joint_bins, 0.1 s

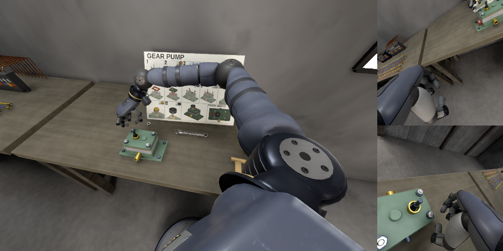R joints 90 42 -98 85 113 -51 -38, 584 -133 965, 0 0 -100, 31 95 0, 14, tips 17 27 106, 18 67 108, 6 44 74, -10 40 66, -21 39 60. L joints 88 100 -70 120 105 -68 -9, 401 400 1099, 0 0 -100, -87 50 0, 9, tips 18 -30 107, 18 -64 107, 7 -43 74, -10 -40 66, -22 -39 60. Torso joints 704. Base. Head -42 48. Camera 108 -52 1414, 50 -45 -74, -67 -74 0

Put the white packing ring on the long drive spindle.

123 127 131 115 131 125 117 39 128 128 128 128 128 128 128 128 128 128 128 128 128 128 128 128 128 128 128 128 128 128 24 128 128 128 128 128 128 128 128 128 128 128 128 128 128 128 128 128 128 128 128 128
